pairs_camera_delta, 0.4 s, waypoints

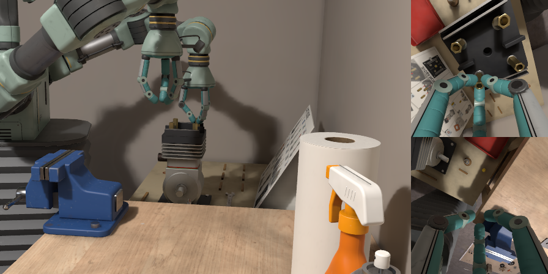R -99 -90 1123, -3 98 21, -10 20 -97, 16, tips 0 -16 147, 14 9 147, -14 8 146. L -22 -52 1416, -2 98 21, -100 -3 4, 7, tips 0 11 145, 10 -6 145, -10 -6 145. Base. Camera 494, 3 -98 -21

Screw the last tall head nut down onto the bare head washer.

R: position x=+0 y=+0 z=+0 grip=-1 thumb thumb_x=+0 thumb_y=+0 thumb_z=+0 index index_x=+0 index_y=+0 index_z=+0 middle middle_x=+0 middle_y=+0 middle_z=+0 | L: position x=+0 y=-2 z=+0 rotation rx=+0.2 ry=-8.0 rz=-2.1 grip=+3 thumb thumb_x=+0 thumb_y=+2 thumb_z=+0 index index_x=+2 index_y=-1 index_z=+0 middle middle_x=-2 middle_y=-1 middle_z=+0 | base forward=+0 left=+0 turn_left=+0.0
